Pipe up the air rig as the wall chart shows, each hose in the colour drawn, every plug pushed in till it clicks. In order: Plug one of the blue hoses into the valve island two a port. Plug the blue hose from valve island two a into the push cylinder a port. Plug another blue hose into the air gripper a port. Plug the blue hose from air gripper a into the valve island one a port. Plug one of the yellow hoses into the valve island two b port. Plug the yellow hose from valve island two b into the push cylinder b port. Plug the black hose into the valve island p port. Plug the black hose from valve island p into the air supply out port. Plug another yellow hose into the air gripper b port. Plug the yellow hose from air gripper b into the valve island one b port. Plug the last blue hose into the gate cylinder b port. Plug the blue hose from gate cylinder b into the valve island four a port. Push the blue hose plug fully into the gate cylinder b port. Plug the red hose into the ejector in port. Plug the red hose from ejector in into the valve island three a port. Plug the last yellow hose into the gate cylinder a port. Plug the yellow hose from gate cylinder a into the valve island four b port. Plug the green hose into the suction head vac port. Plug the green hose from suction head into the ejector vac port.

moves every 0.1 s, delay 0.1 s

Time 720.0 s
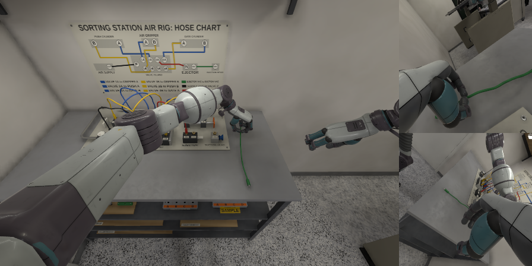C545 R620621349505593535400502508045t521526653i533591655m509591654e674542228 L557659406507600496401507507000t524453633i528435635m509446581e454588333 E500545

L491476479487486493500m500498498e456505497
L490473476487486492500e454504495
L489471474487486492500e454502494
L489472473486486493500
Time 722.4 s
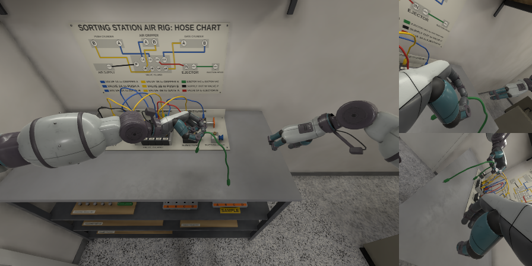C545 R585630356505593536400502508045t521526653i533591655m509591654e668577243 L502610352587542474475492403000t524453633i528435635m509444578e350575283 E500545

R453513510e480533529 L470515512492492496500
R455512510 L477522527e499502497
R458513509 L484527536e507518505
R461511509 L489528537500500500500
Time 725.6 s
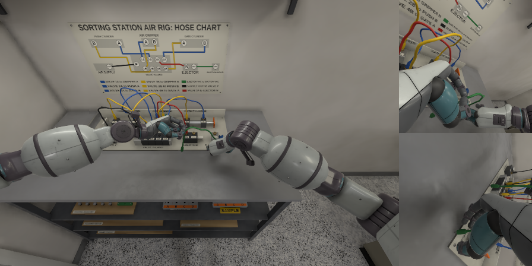C545 R529658375528575561405532503045t521526653i533591655m509591654e629620280 L485626370593533482487483402000t524453633i528435635m509444578e350586276 E500545

R499505506
R499502502
hold
hold
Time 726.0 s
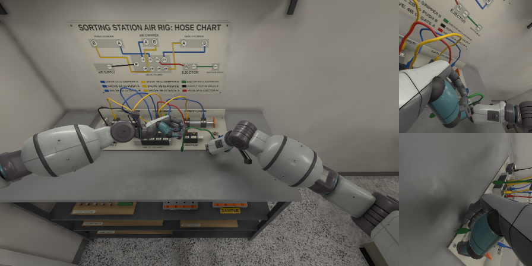C545 R528660378527575561405532503045t521526653i533591655m509591654e627620281 L485626371593533482487483402000t524453633i528435635m509444578e350586276 E500545

hold
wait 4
R499500501500501499500t500504500i500497500m500497500
R498500502501501498500t500506500i500495500m500495500
Rm500495500
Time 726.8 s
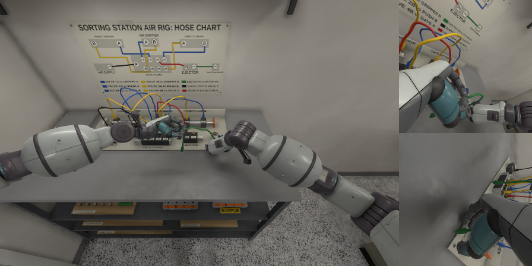C545 R528660379528574561406533504042t521527653i533589655m509589654e627621281 L485626371593533482487483402000t524453633i528435635m509444578e350586276 E500545

R499500500500500499500t500504500i500495500m500495500
Rt500504500i500495500m500495500
Ri500495500m500495500
Rt500504500i500495500m500495500
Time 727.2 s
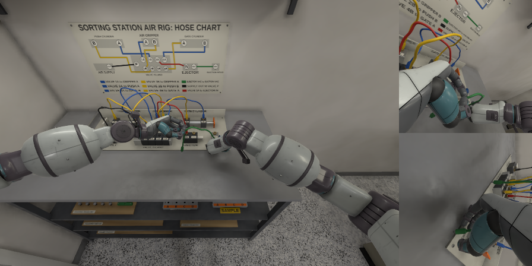C545 R528660379529574561406534504030t522533653i533583655m509583654e626621282 L485626371593533482487483402000t524453633i528435635m509444578e350586276 E500545

Rt500504500i500495500m500495500
Rt500504500i500495500m500495500
Rt500504500i500495500m500495500
Rt500504500i500495500m500495500
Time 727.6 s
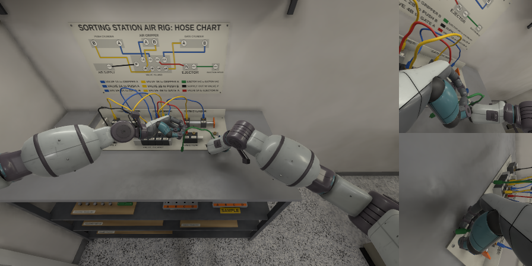C545 R528660379529574561406534504019t522537653i533577655m509577654e626621282 L485626371593533482487483402000t524453633i528435635m509444578e350586276 E500545

Rt500504500i500495500m500495500
Rt499504500i500495500m500495500
Rt499504500i500495500m500495500
Rt499500500i500499500m500495500
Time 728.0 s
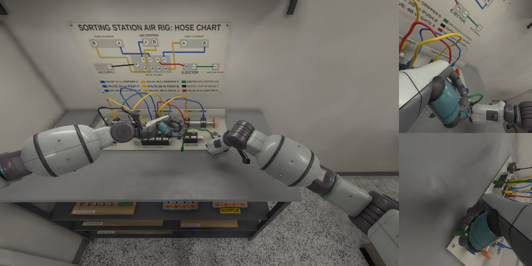C545 R528660379529574561406534504009t521541653i534571655m509571655e626621282 L485626371593533482487483402000t524453633i528435635m509444578e350586276 E500545

Rm500495500
Rt502509497i499495498m499497498
Rt503518494i498490496m499495496
Rt503525492i498487496m499493495
